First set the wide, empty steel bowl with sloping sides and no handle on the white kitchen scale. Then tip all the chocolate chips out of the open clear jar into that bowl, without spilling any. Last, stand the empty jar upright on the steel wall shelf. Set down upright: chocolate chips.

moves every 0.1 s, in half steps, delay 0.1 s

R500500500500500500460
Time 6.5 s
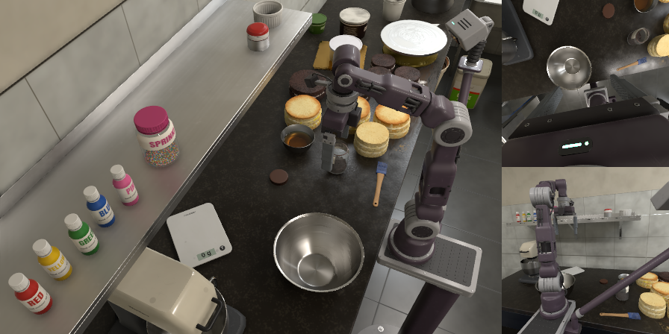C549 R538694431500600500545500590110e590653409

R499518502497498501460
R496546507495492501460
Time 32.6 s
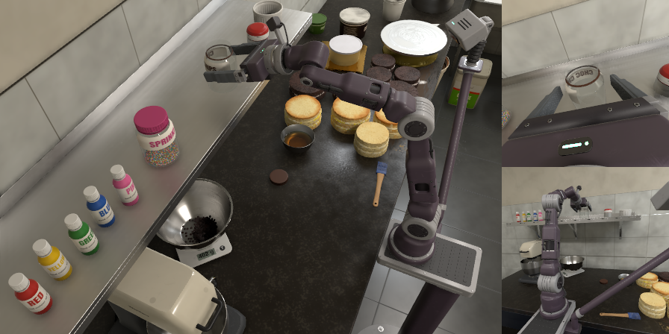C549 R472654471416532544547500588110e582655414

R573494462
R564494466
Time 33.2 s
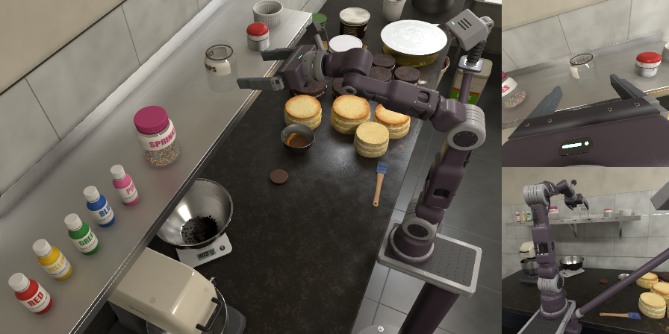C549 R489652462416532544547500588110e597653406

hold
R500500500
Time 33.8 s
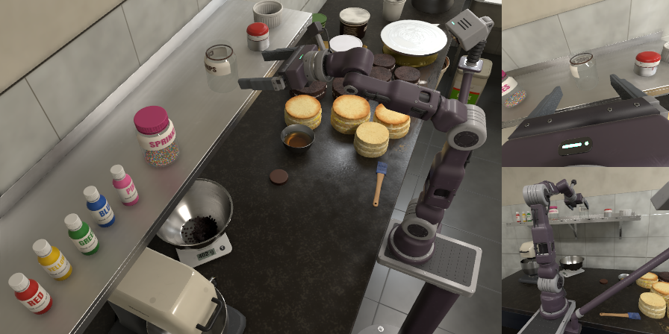C549 R489652462416532544547500588110e597653406

hold
hold
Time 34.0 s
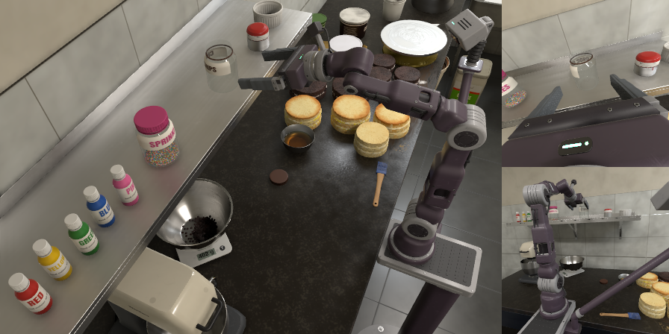C549 R489652462416532544547500588110e597653406

hold
hold
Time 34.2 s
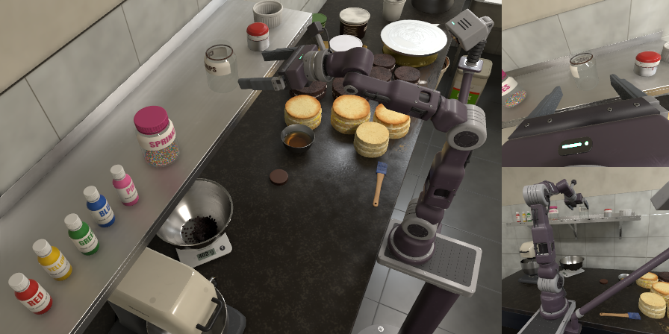C549 R489652462416532544547500588110e597653406

done
